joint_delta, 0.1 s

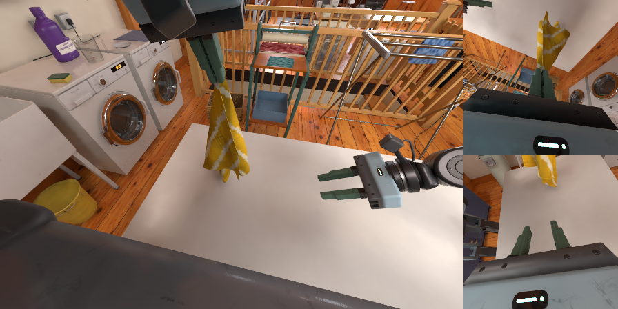R joints 90 67 -72 118 121 -53 125, 425 -169 960, -1 80 -60, 100 1 -1, 40. L joints 141 32 -73 112 101 -99 88, 434 95 1206, 38 -13 -91, -5 99 -16, 2. Torso joints 415. Base. Head 12 50. Camera 184 16 1318, 63 13 -77, 21 -98 0

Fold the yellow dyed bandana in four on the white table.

R487506503515507529499500 L512504512506506501478503 B500500500
